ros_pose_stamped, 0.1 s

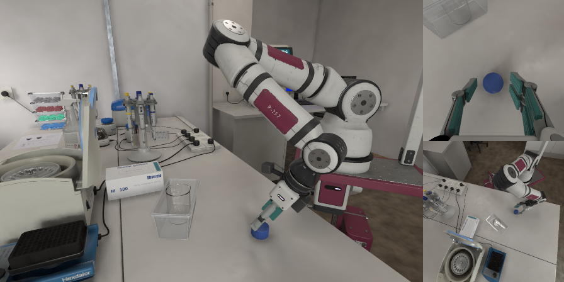R 518 -183 56, -17 -47 -87, -94 33 1, 65. Camera 1043 -111 431, -88 -37 -30, -39 92 0
pose: {position: {x: 0.5180, y: -0.1834, z: 0.0555}, orientation: {x: 0.560, y: -0.788, z: 0.145, w: 0.211}}
gripper: {position: 0.0649}

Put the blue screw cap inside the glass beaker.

pose: {position: {x: 0.5177, y: -0.1837, z: 0.0410}, orientation: {x: 0.559, y: -0.788, z: 0.145, w: 0.212}}
gripper: {position: 0.0617}
